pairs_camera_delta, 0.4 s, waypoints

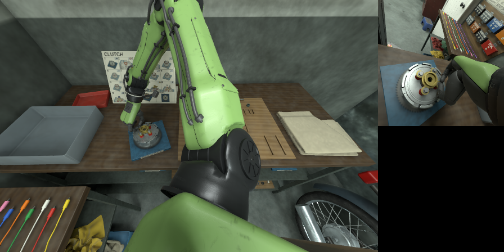R -241 5 603, 0 54 84, -50 73 -47, 0, tips 17 35 107, 19 55 109, 6 45 63, -10 43 55. Base. Head -66 52. Camera 572, 0 -61 -79

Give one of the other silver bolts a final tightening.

position x=+0 y=+0 z=+0 rotation rx=-1.2 ry=+2.9 rz=+4.2 thumb thumb_x=+4 thumb_y=+23 thumb_z=-15 index index_x=+5 index_y=-21 index_z=-17 middle middle_x=+0 middle_y=+0 middle_z=+0 ring ring_x=+0 ring_y=-1 ring_z=+0 | base forward=+0 left=+0 turn_left=+0.0
